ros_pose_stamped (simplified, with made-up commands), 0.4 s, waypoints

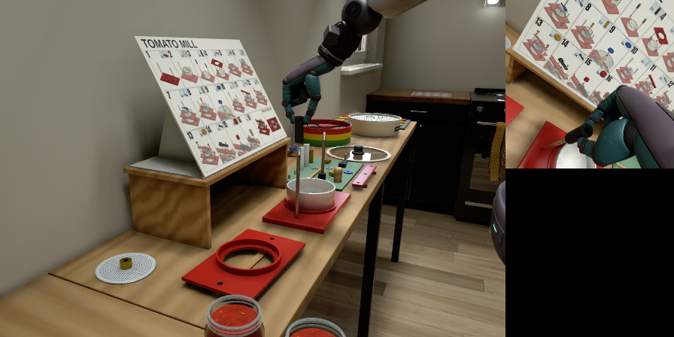R 539 -22 249, 0 0 -100, 100 1 0, 5, tips 15 32 124, 16 60 125, 6 45 63, -10 43 56, -22 42 51. Base. Camera 229 794 395, 44 -85 -29, -89 -46 0
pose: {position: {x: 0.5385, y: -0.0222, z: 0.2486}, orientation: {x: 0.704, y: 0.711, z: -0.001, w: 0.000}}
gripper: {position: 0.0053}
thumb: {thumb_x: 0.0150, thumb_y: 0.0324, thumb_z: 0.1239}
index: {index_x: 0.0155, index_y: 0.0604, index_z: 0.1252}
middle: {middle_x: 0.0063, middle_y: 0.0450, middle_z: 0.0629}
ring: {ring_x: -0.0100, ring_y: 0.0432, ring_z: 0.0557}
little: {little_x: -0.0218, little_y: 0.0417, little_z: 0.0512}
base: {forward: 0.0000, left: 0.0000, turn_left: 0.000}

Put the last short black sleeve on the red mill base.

pose: {position: {x: 0.5381, y: -0.0256, z: 0.2377}, orientation: {x: 0.704, y: 0.711, z: 0.013, w: 0.000}}
gripper: {position: 0.0000}
thumb: {thumb_x: 0.0161, thumb_y: 0.0446, thumb_z: 0.1202}
index: {index_x: 0.0175, index_y: 0.0484, index_z: 0.1212}
middle: {middle_x: 0.0063, middle_y: 0.0445, middle_z: 0.0632}
ring: {ring_x: -0.0103, ring_y: 0.0427, ring_z: 0.0558}
little: {little_x: -0.0212, little_y: 0.0410, little_z: 0.0515}
base: {forward: 0.0000, left: -0.0002, turn_left: 0.000}
